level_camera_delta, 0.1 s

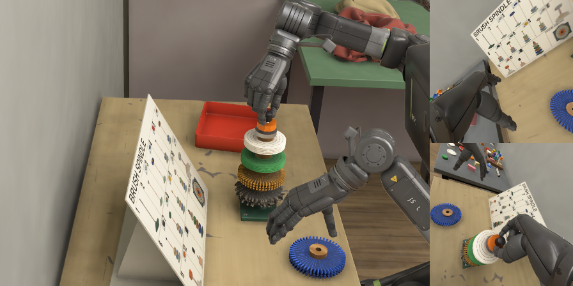R 164 772 1415, 0 100 0, -56 0 -83, 15, tips 16 26 124, 16 68 125, 6 44 74, -10 40 66, -21 39 59. L 217 842 1089, 0 100 0, 100 0 5, 96, tips 15 12 123, 21 -106 124, 4 -106 125, -13 -107 122, -28 -104 102. Base. Camera 1027, 3 51 86, 100 -6 0

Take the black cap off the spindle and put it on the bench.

R500496500500500500485t503534487i504468487m500500497r500500497l501500497 L500500500 B500500500
